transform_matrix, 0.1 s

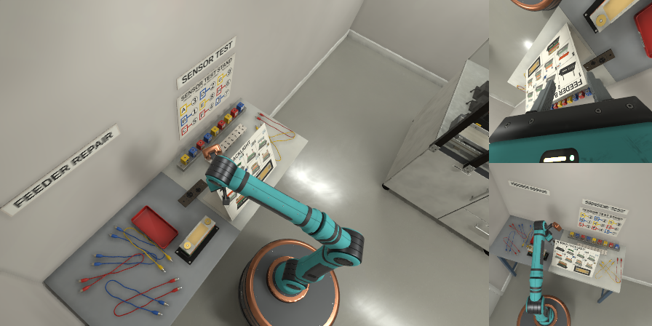R 564 113 335, 8 -26 -96, 45 87 -20, 60. Camera 302 538 1339, 22 -48 -85, -77 -62 15
matrix: -0.891 0.447 0.082 0.564 0.415 0.873 -0.257 0.113 -0.187 -0.195 -0.963 0.335; gripper: 0.060

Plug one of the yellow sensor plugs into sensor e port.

matrix: -0.733 0.679 0.036 0.597 0.590 0.661 -0.463 0.038 -0.338 -0.318 -0.885 0.340
